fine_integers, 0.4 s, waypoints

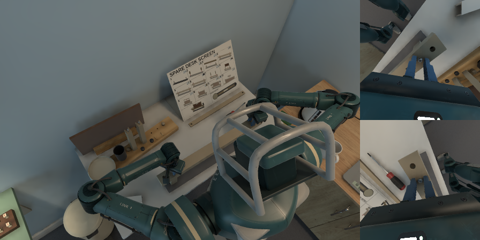R 307 -360 138, 0 0 -100, -97 23 0, 20. L 315 110 138, 0 0 -100, 84 54 0, 20. Base. Camera -21 291 1220, 42 -29 -86, -56 -83 0
30681,-36010,13779,-19489,24604,54,1958,31454,10996,13816,15119,27534,-15,1951,0,0,0

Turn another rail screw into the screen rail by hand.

30679,-36018,13773,-28236,13644,-2,1958,31454,10998,13816,1653,31366,-35,1951,-1,0,0
